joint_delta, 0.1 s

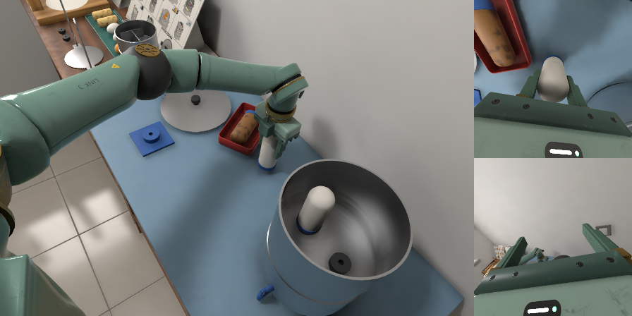R joints 101 42 -39 120 -133 77 29, 465 -93 675, 73 68 -7, 66 -73 -20, 110. L joints 80 47 -87 55 -121 91 2, 563 442 94, -1 0 -100, 35 -94 -1, 48. Torso joints 344. Base. Camera 269 -25 737, 24 56 -79, 95 -32 6

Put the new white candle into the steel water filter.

L524512494522495526498490 B500500500
